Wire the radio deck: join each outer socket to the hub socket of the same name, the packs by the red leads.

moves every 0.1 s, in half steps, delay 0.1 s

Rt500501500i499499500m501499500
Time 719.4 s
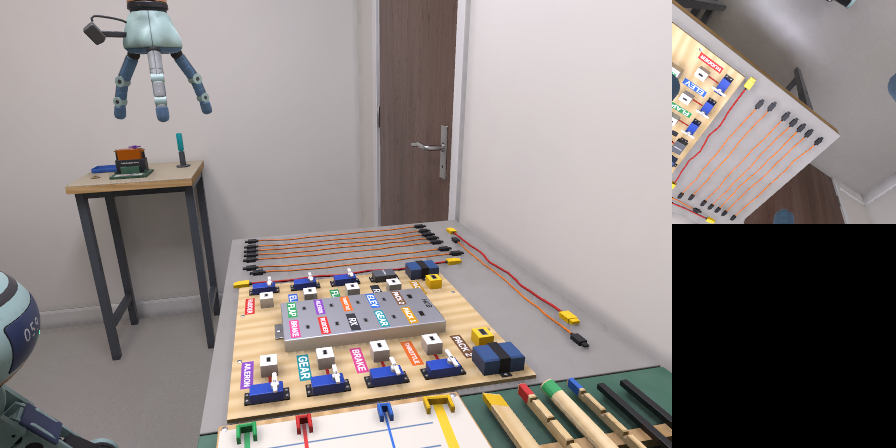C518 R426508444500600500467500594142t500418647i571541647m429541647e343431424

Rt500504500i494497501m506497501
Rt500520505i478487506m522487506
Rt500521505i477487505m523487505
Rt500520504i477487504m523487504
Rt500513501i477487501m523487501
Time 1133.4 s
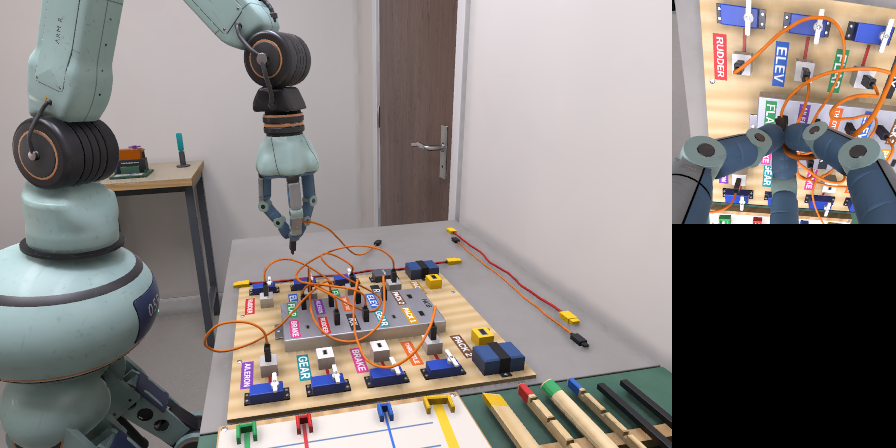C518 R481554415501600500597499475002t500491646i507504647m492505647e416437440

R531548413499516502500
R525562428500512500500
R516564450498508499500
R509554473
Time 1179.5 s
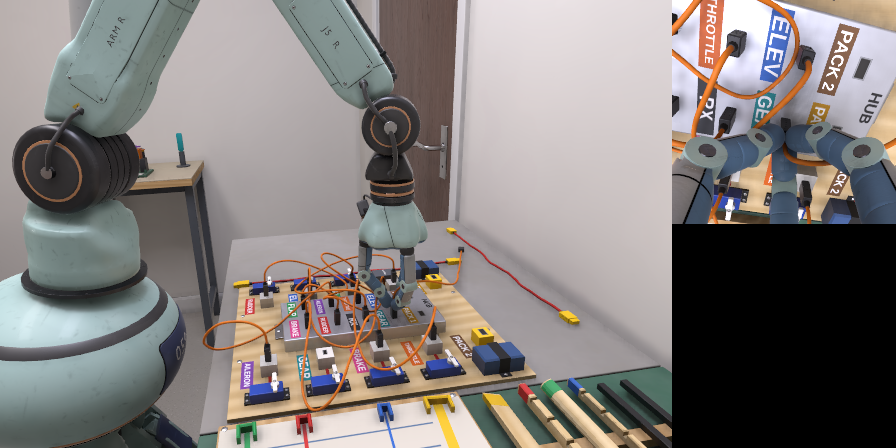C518 R518576399501600500599499488002t500492647i507506646m492505646e462447406

R494520500i500497500m500500501
R493510501i501494498m499500502
R494500504t500502499i502492496m498499503
R495488502i501489495m497498503
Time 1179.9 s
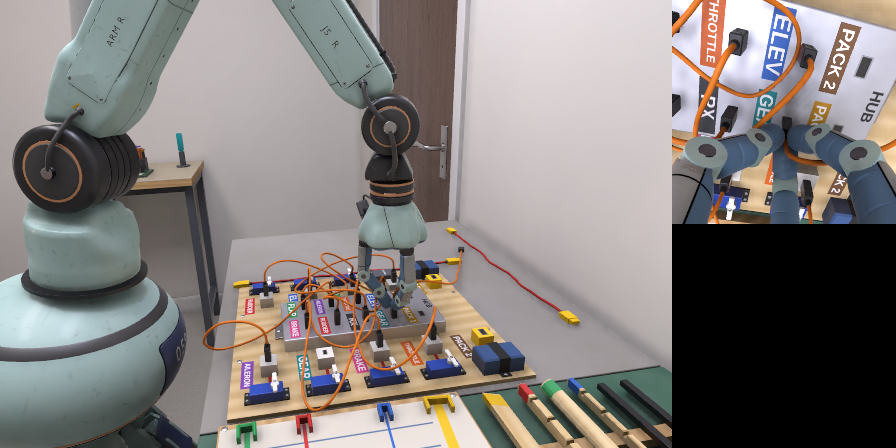C518 R517576399501600500599499487002t500491647i507507648m494505646e461447406

R497480503t500501499i500488494
R499478502i497495497m499498500
R500480500t500501500i497502501m502500499
R501486498i497504502m502501498
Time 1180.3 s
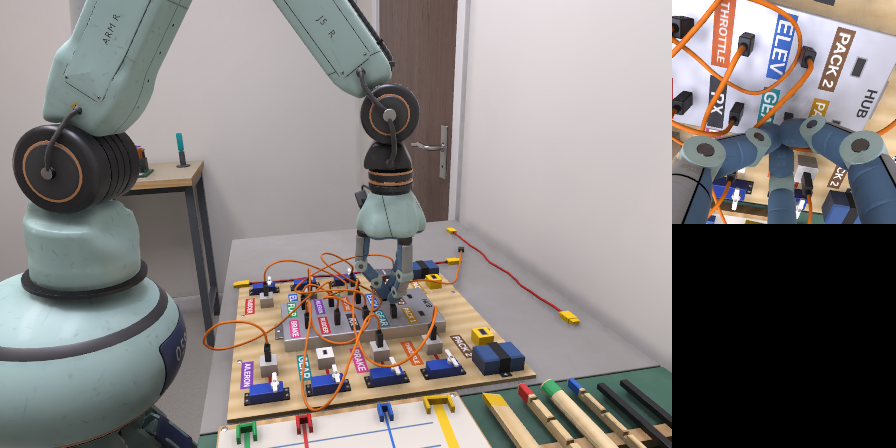C518 R517572400500600500599500487003t500491647i510499644m491503649e459445407

Ri497504502m502501498
hold
Ri498501500
hold
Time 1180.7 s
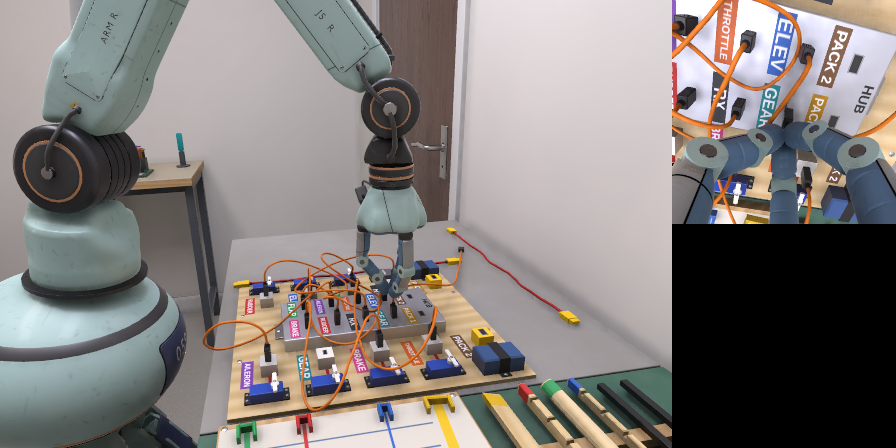C518 R517570399500600500599500487001t500492647i508504647m492504647e458445407

Rt500496500i503503500m496502500
Rt500495500i509506500
Ri509506500
Ri509505499m498501500
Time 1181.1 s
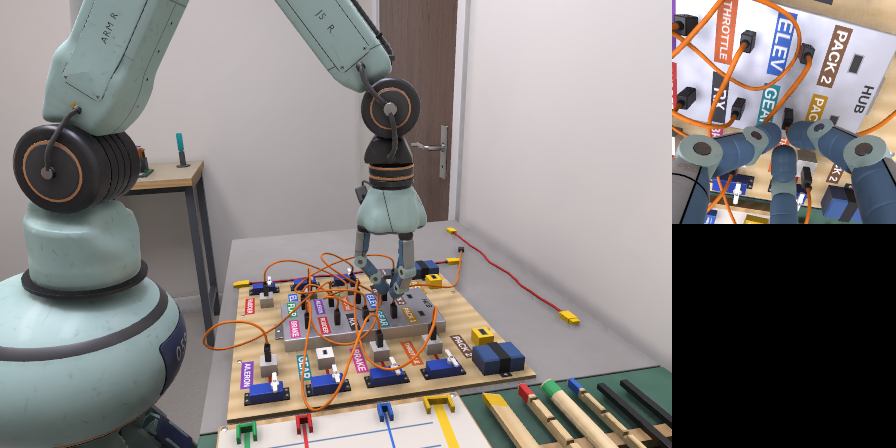C518 R517570399500600500599500487009t500488647i512507647m490506647e458445407

Ri510506499
Ri512507500
Ri513508501
Ri511506501
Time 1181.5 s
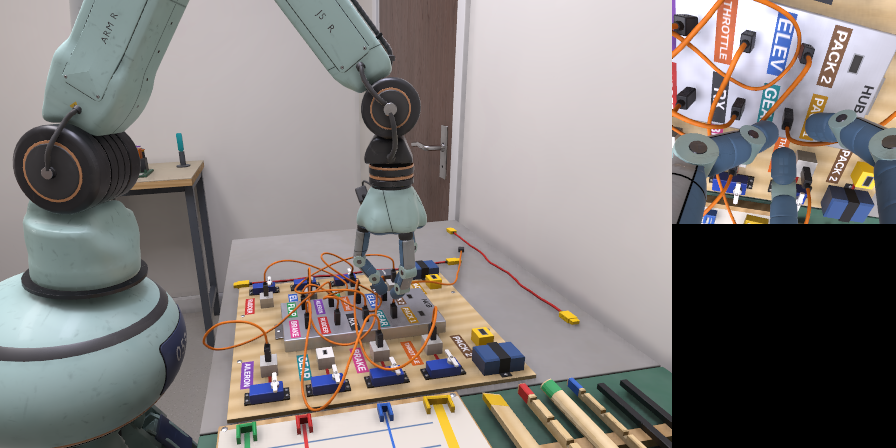C518 R517570399500600500599500487020t500487647i524514646m488507647e458445407

Ri507504500
hold
hold
hold
R501468503
